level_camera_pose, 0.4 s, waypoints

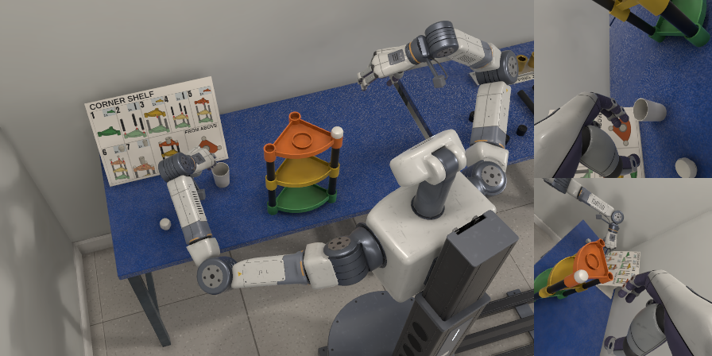R 262 1155 1143, -18 93 31, -97 -13 -19, 60, tips 15 9 124, 24 84 125, 7 84 125, -10 40 66, -21 39 59. L -262 1467 1088, -26 91 33, -76 2 -65, 49, tips 15 -15 124, 24 -79 125, 6 -79 125, -10 -41 66, -22 -39 60. Base. Camera 1632, -3 81 58, 100 3 0
R566789536482593531403487481060t500500500i500500500m500500500r500500500l500500500 L435867522474591533424502435049t500500500i500500500m500500500r500500500l500500500 B500500500

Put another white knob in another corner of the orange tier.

L421893518469590530430500428049i500499500
